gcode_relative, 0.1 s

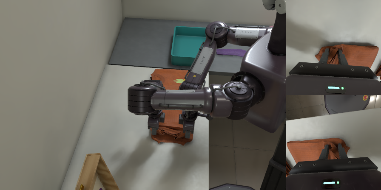R 320 92 32, 7 -12 -99, -53 84 -14, 30. L 449 174 31, 8 -12 -99, 53 -84 14, 30. Base. Camera -263 1060 1245, 50 -56 -66, -76 -65 -1

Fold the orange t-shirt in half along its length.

G4 P0
